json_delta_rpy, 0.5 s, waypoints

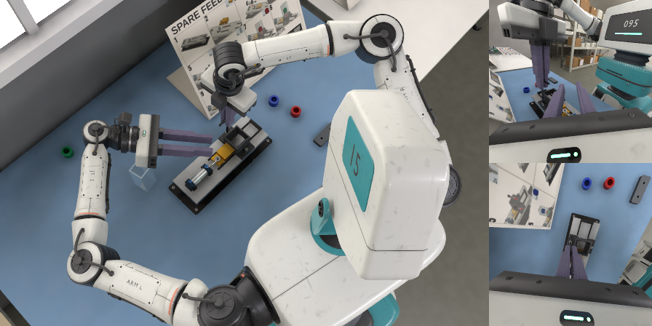R 470 -19 143, 1 0 -100, -94 -34 -1, 4. L 424 67 166, -52 -84 -17, -84 47 25, 30. Base. Camera 0 277 1197, 30 -24 -92, -53 -85 4

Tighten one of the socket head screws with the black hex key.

{"right": {"position": {"x": 0.2, "y": -0.7, "z": 0.0}, "rotation": {"roll": -0.4, "pitch": 0.2, "yaw": -21.2}, "grip": 0.00}, "left": {"position": {"x": 0.4, "y": 0.1, "z": 0.0}}, "base": {"forward": -0.1, "left": 0.0, "turn_left": 0.0}}
